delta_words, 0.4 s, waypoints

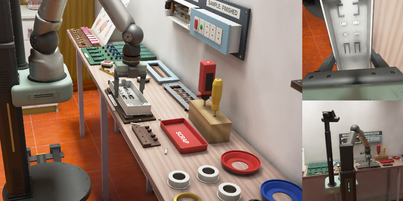R -66 573 1363, -5 100 -2, 95 6 32, 85. Base. Camera 619, 1 40 92, 100 -3 0

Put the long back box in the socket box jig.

R left 1 down 5 near 1 tipaway 1 tipright 3 close 12
